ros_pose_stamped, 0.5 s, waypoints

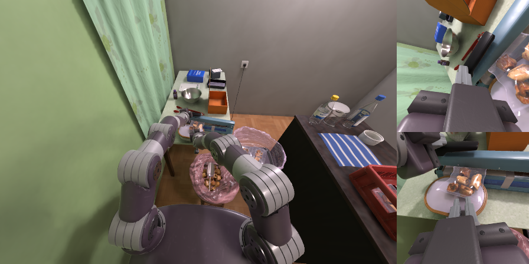R 625 78 807, 80 20 -57, 24 -97 0, 14. L 765 146 870, 89 -6 -46, -46 -22 -86, 0. Base. Head 5 48. Camera 17 6 1497, 67 6 -74, 9 -100 0
right_pose: {position: {x: 0.6250, y: 0.0776, z: 0.8070}, orientation: {x: -0.879, y: -0.104, z: -0.462, w: 0.056}}
right_gripper: {position: 0.0141}
left_pose: {position: {x: 0.7654, y: 0.1458, z: 0.8698}, orientation: {x: -0.657, y: 0.544, z: -0.424, w: 0.304}}
left_gripper: {position: 0.0000}
base: {forward: 0.0000, left: 0.0000, turn_left: 0.000}
head: {pan: 0.087, tilt: 0.838}

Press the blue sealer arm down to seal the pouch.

right_pose: {position: {x: 0.6264, y: 0.0785, z: 0.8053}, orientation: {x: -0.879, y: -0.105, z: -0.461, w: 0.056}}
left_pose: {position: {x: 0.7655, y: 0.1482, z: 0.8576}, orientation: {x: -0.665, y: 0.546, z: -0.414, w: 0.298}}
left_gripper: {position: 0.0033}
